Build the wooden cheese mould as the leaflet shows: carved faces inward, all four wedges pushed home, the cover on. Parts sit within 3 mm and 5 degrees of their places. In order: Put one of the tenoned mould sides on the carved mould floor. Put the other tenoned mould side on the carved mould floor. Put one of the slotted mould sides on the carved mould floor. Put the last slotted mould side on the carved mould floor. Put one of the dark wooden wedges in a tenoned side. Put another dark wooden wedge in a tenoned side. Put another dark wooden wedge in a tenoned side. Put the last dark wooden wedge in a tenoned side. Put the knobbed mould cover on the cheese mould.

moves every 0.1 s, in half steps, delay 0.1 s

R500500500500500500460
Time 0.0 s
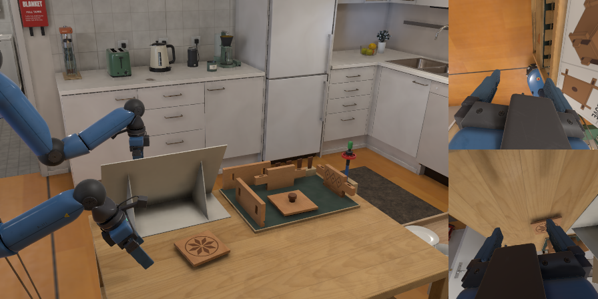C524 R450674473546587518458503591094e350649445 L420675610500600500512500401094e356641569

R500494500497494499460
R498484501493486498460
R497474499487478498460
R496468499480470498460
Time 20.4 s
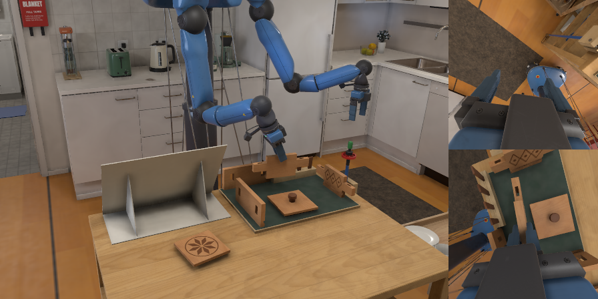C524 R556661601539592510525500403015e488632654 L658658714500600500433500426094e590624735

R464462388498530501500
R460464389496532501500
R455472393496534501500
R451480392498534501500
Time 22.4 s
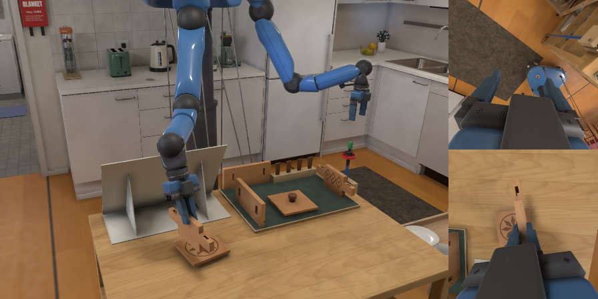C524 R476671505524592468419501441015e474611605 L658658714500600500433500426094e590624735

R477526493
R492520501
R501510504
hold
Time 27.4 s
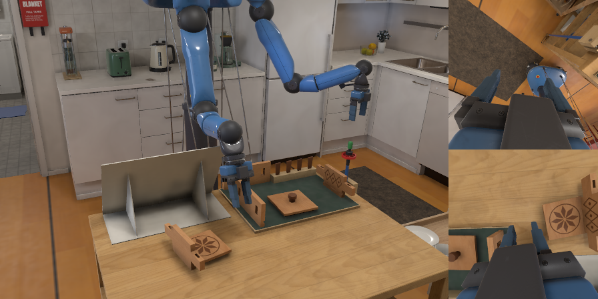C524 R520669532518593467414498448034e490625629 L658658714500600500433500426094e589624735

R604500563501502491500
R604500568504502492500
R602502570508502491500
R600504571508502491500
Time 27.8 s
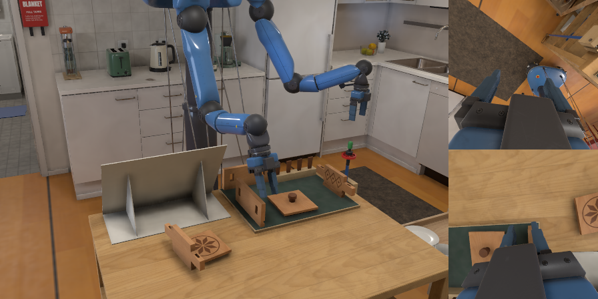C524 R542668547521592466413502450034e495627636 L658658714500600500433500426094e589624735

R599502573508502491500
R594502577510502493500
R591502580511500496500
R589502583513502502500
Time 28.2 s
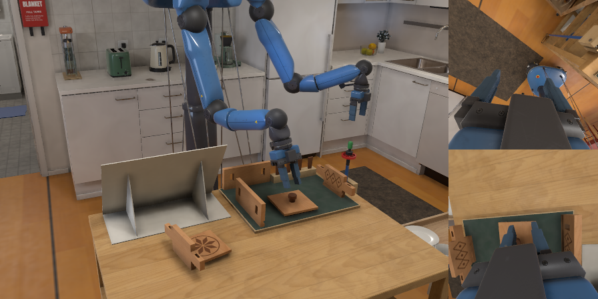C524 R563668564526592471413510453034e500627641 L658658714500600500433500426094e589624735

R586504586513504506500
R584506586512502511500
R582506585511502513500
R583506583507504515500
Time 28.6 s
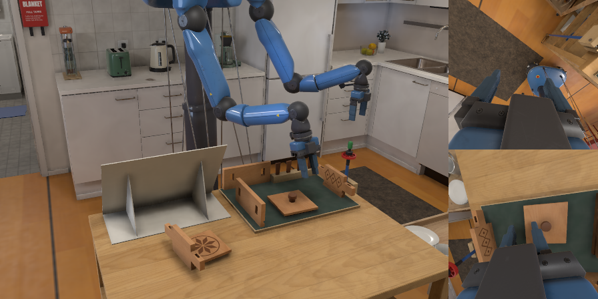C524 R582668583521595479411510455034e510624643 L658658714500600500433500426094e589624735

R584506578505504515500
R581508569502504512500
R577510557501504508500
R567512544
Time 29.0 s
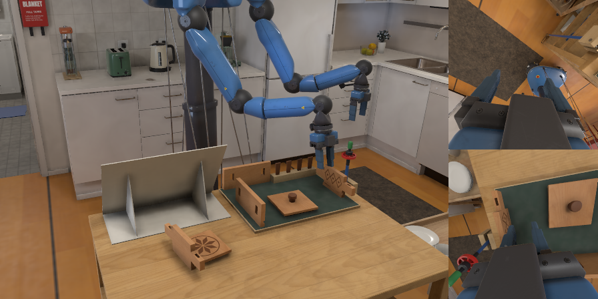C524 R599669601510598481409502458034e526617645 L658658714500600500433500426094e589624735

R557514532
R538520521500500500500
R522522510
R513518502
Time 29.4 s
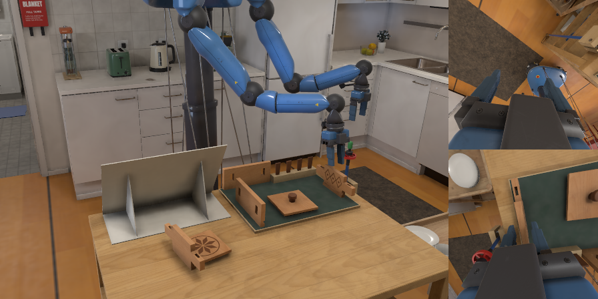C524 R610671609508598481409500459034e535611647 L658658714500600500433500426094e589624735

hold
hold
hold
hold
R510510497
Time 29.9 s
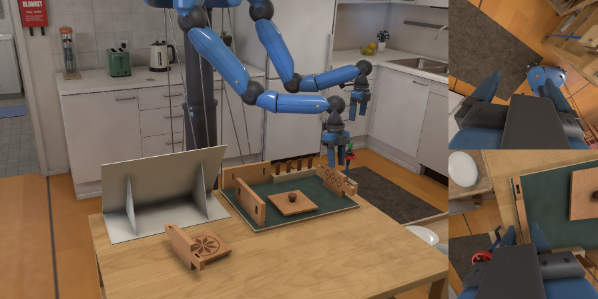C524 R610672610509598481409500459034e535611647 L658658714500600500433500426094e589624735

hold
R509508495
hold
hold
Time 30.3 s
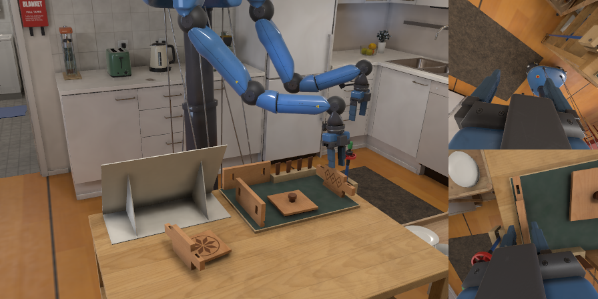C524 R611672610509598481409500459034e536610647 L658658714500600500433500426094e589624735

hold
R508520499
R508532499
R508540498
R510542497
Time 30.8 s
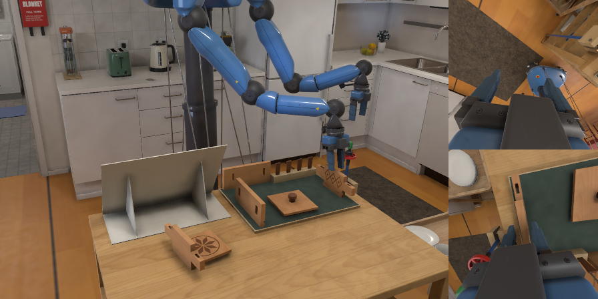C524 R611676610509598481409500459034e536610647 L658658714500600500433500426094e589624735

R510538497
R511528496
R511518496
R510512497
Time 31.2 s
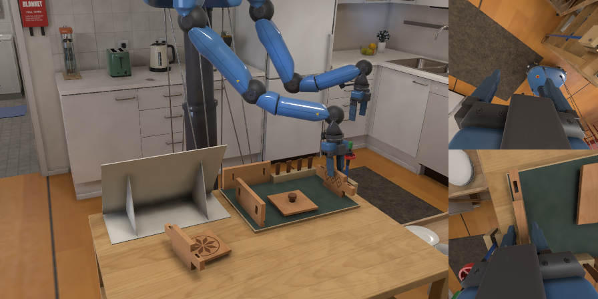C524 R611682610509598481409500459034e537609646 L658658714500600500433500426094e589624735

hold
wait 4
R510506497
hold
hold
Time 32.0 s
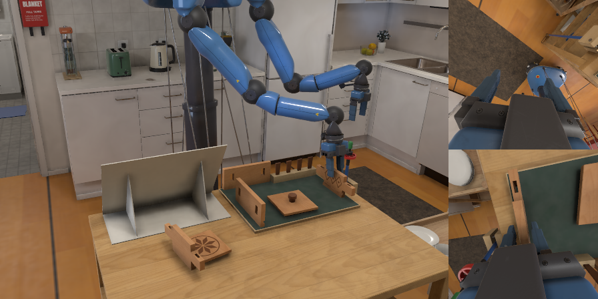C524 R610682610509598481409500459034e537609646 L658658714500600500433500426094e589624735

hold
R510508499500502500466
hold
hold
hold
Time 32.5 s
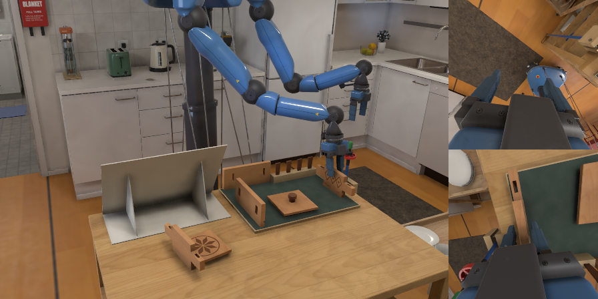C524 R610682610509598481408500460034e537609646 L658658714500600500433500426094e589624735

hold
hold
R510508497
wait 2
R508490498
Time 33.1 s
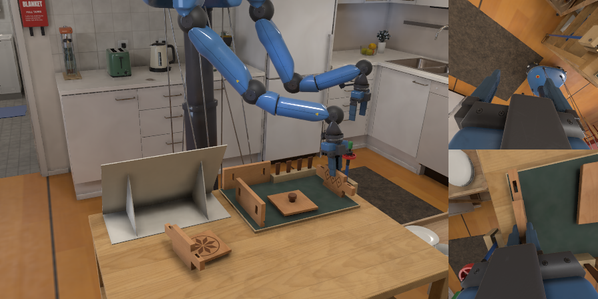C524 R610682610509598481408500460015e537609646 L658658714500600500433500426094e589624735

R504472494
R495464478
R481464460501504502500
R463464436500510500500
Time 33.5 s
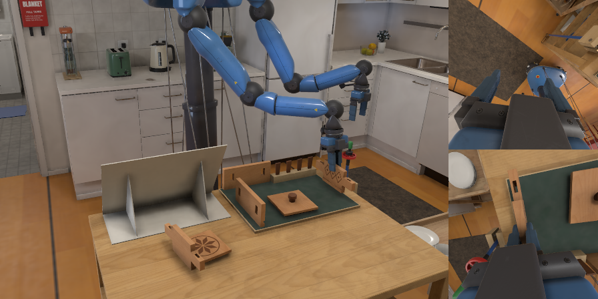C524 R608674607509598481408500460015e534611646 L658658714500600500433500426094e589624735

R448466418500514500500
R439472408500518500500
R436476405500520500500
R434478406500520500500
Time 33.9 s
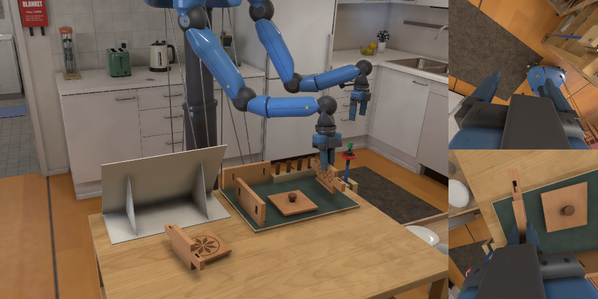C524 R595666589507598480404501471015e527615640 L658658714500600500433500426094e589624735

R434478406500522500500
R432480406498522501500
R432478406498522501500
R430478407501522502500
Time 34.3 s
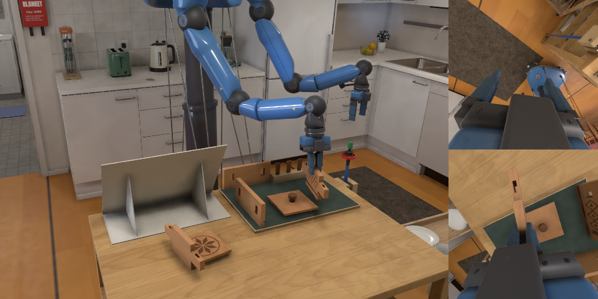C524 R579661568504598479401502487015e521615632 L658658714500600500433500426094e589624735

R430478407501520502500
R435478414501518502500
R441478422499516503500
R453480433499512503500
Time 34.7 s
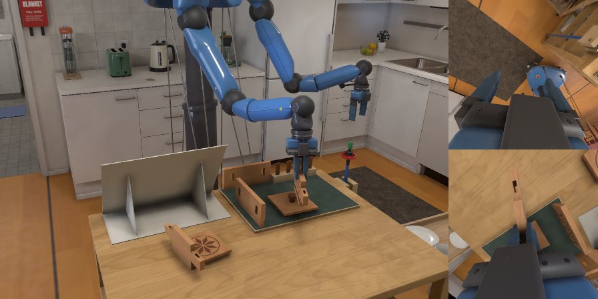C524 R563655548501598479400501502015e517613622 L658658714500600500433500426094e589624735

R463486449501508502500
R473490462501506502500
R484494476
R496496487
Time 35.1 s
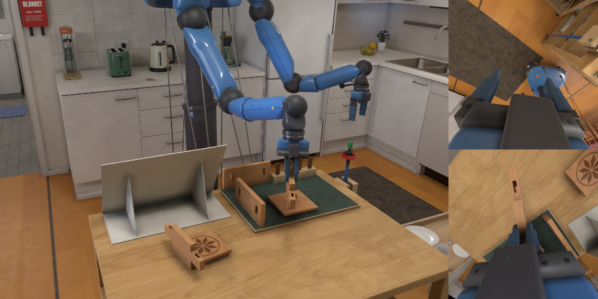C524 R554651538498598480400500508015e515609615 L658658714500600500433500426094e589624735

hold
R504502499500502500500
hold
hold
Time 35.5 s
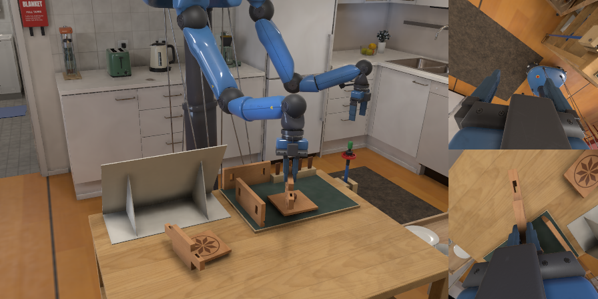C524 R554651537498598479400500509015e515608614 L658658714500600500433500426094e589624735

hold
B498499502
B495496505
B491493509
B487490512
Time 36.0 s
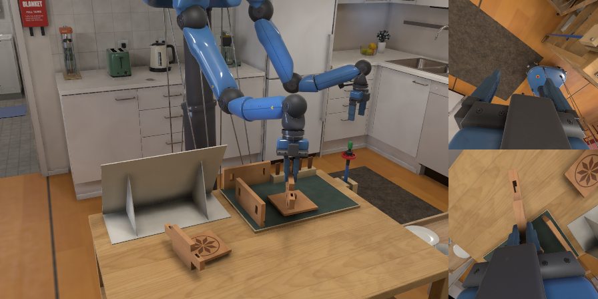C524 R554651537498598479400500508015e514609615 L657658715500600500434500425094e588624736

B484487515
R500502500 B481484519
B478482522
B474479525
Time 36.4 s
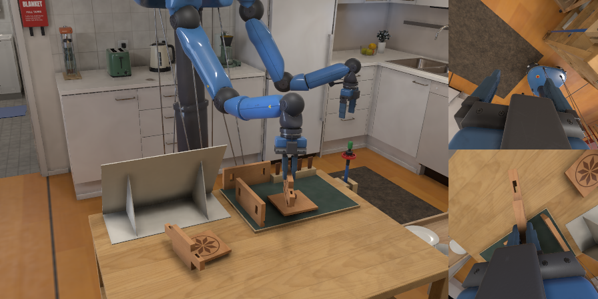C524 R553651541500598479400500503015e510609616 L646658724500600500438500422094e578624740

B472477528
B471477531
B469476533
B464471535
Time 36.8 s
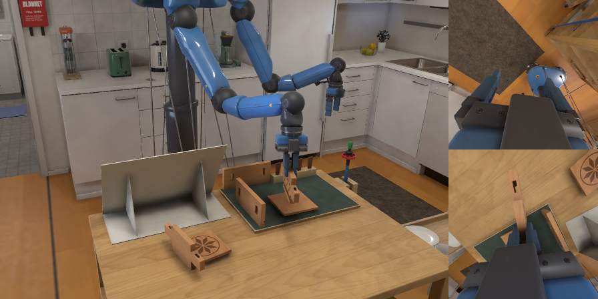C524 R556651549500598479400499493015e501609617 L632660739499600500445499416094e558625747

B461467536
B460465537
B459465540
B458465542
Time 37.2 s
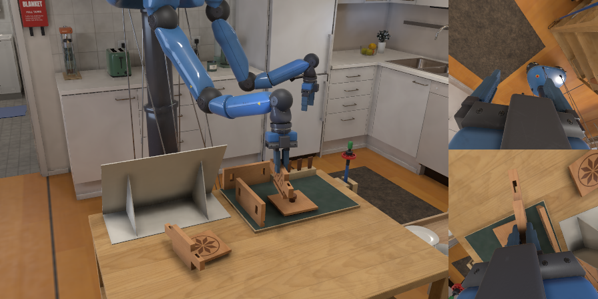C524 R548651554504598480402501482015e490610618 L602657752501600500455501411094e531625753

B458465543
B458465543
B458464543
B457463542
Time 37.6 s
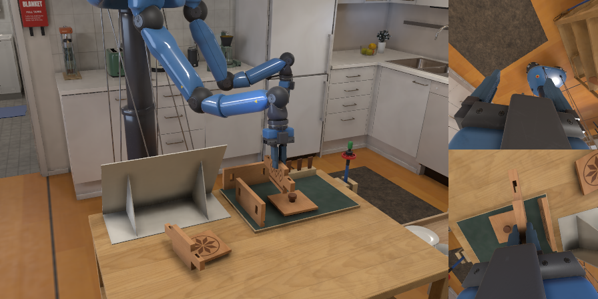C524 R548652564506598480405499469015e479610618 L575659768500600500467500405094e502625758

B457464542
B457465542
B459465541
B460466540
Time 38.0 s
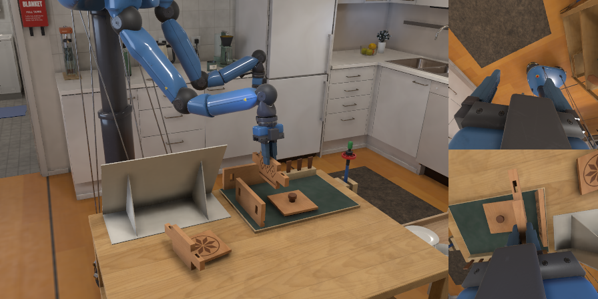C524 R541651571509598482410500457015e467610616 L541658776500600500480500402094e472625758

B462468539
B463470537
B465471535
B467473532
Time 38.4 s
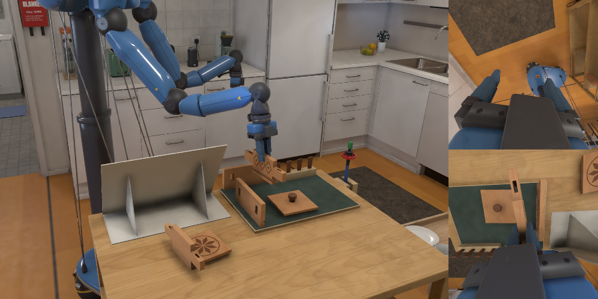C524 R537652578511598483416500446015e457610614 L512659782500600500492500400094e444625755

B470475530
B472477527
B475480524
B478483522
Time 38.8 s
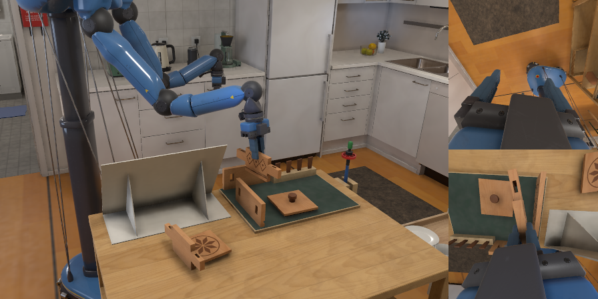C524 R532651582513598484421500439015e449610610 L489658783500600500501500400094e423625749

B482485519
B485487515
B488490511
B491494508
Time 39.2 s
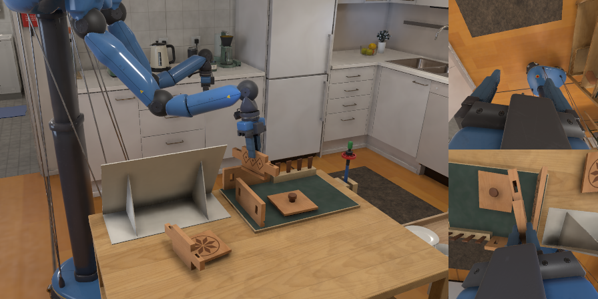C524 R529651584513598484424500435015e445610608 L475658783500600500506500400094e411625745

B495497505
hold
hold
hold
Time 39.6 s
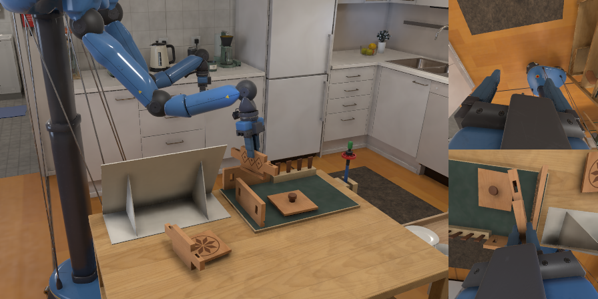C524 R529651585514598485425500434015e444610608 L472658783500600500507500400094e407625744

hold
hold
hold
hold
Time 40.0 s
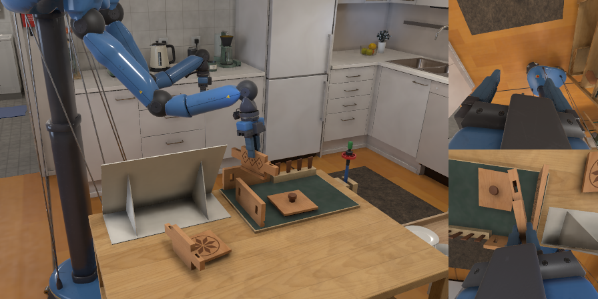C524 R529652585513598485425500434015e444610608 L473659783500600500507500400094e407625744

hold
hold
R501494483
R500488460500502500500
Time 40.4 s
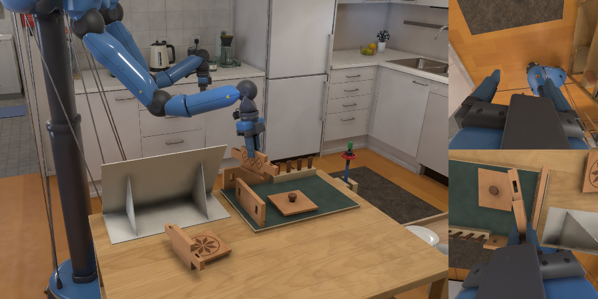C524 R529651585513598485425500434015e444610608 L473659783500600500507500400094e407625744

R498486434500504500500
R494486409500504500500
R492492391500506500500
R489502382499510498500
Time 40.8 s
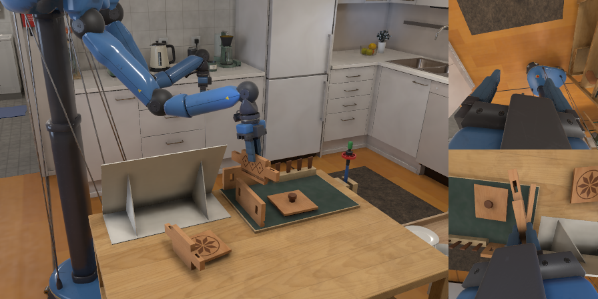C524 R528649568513598484423500436015e445607601 L473659783500600500507500400094e407625744

R479520383499512498500
R465538391497510499500
R451552405498508501500
R438562417500506500500
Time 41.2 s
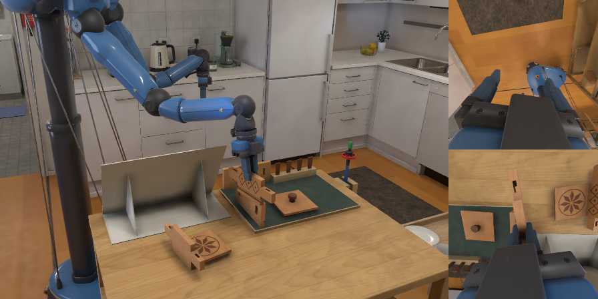C524 R523655543512598483418500442015e445603589 L473659783500600500507500400094e407625744

R430562432499504498500
R429556447
R442552462
R461552477
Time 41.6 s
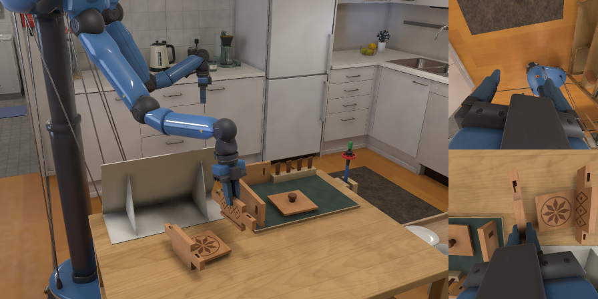C524 R508669529512598483417501444015e436608584 L472658783500600500507500400094e407625744

R480544490
R493532498
R498516501
hold
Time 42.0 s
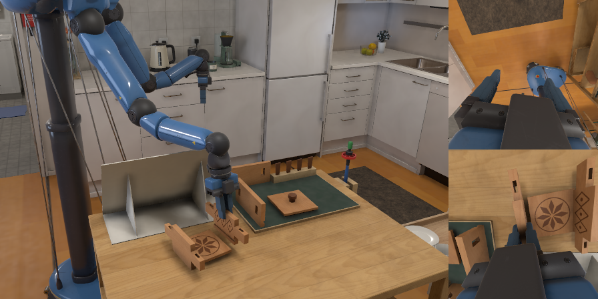C524 R504678526512598483417500444015e432610583 L473659783500600500507500400094e407625744

hold
hold
hold
hold
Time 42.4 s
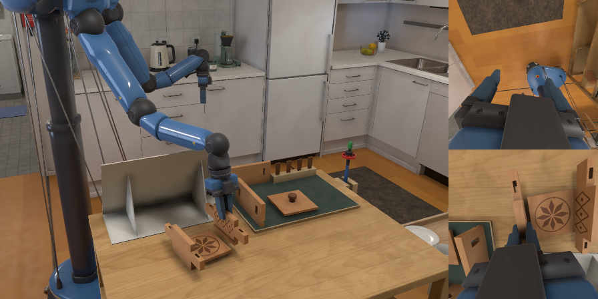C524 R504678526512598483417500444015e432610583 L472659783500600500507500400094e407625744

R499496498
R497494499
R497494499
hold
hold
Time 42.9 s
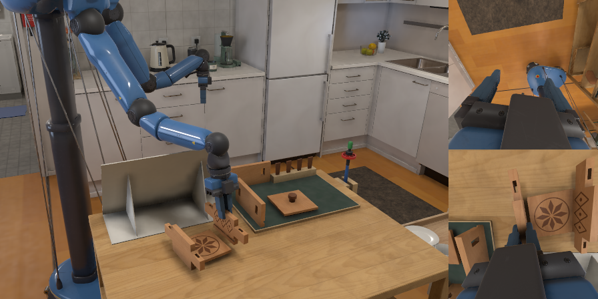C524 R504677526512598483417500444015e432610583 L473659783500600500507500400094e407625744

hold
R500512500
R497526499
R497530499
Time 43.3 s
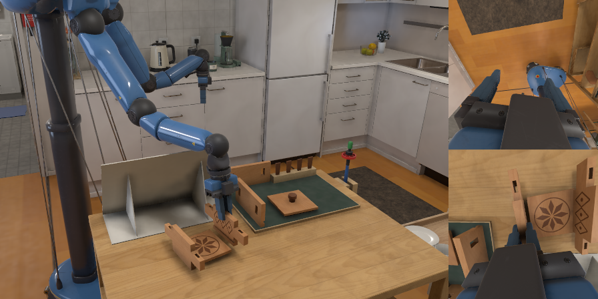C524 R504679526512598483417500444015e432610583 L473659783500600500507500400094e407625744

R497528497
R494518496
R490508495
R490502495
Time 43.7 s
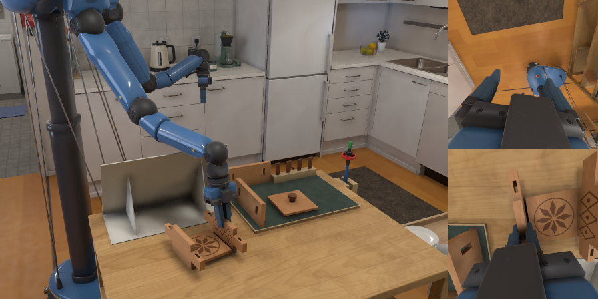C524 R503685525512598483417500444015e433609582 L473659783500600500507500400094e407625744

R487500494
R487500492
R489500493
hold
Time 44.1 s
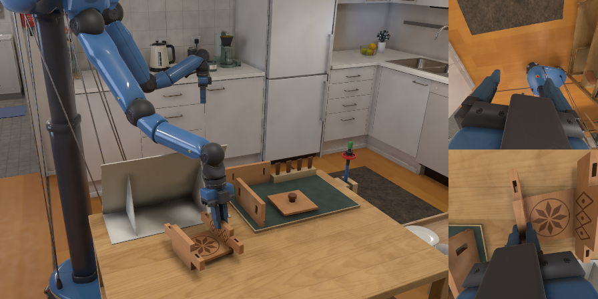C524 R500685524512598483417501444015e431610581 L472659783500600500507500400094e407625744

R497500499
hold
hold
R497500499500500500515
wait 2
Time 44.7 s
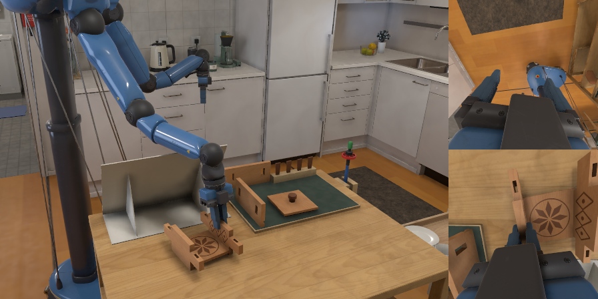C524 R500685523513598483417501444015e431611581 L473659783500600500507500400094e407625744

hold
hold
hold
hold
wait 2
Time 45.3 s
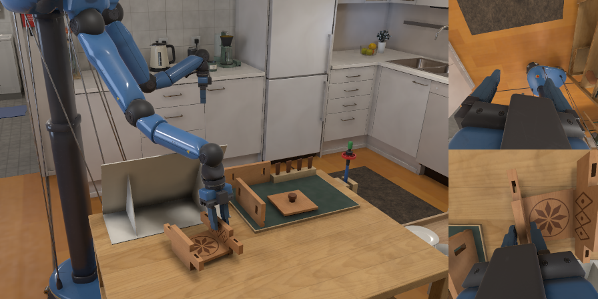C524 R500685523512598483417501444030e431611581 L473659783500600500507500400094e407625744

R500480500500500500504
R500458500
R503436503500494500500
R507418508499486498500
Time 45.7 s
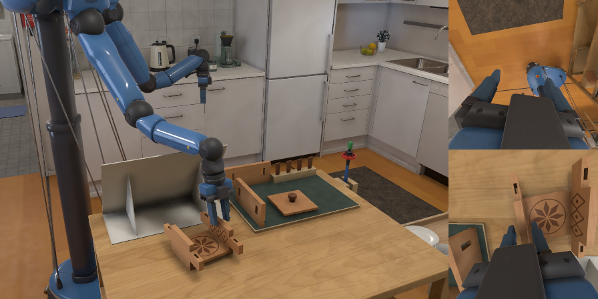C524 R500679523512598483417501444034e430611582 L473659783500600500507500400094e407625744

R516406524496476495500
R526404542494470494500
R536412560493468492500
R540428573493464492500
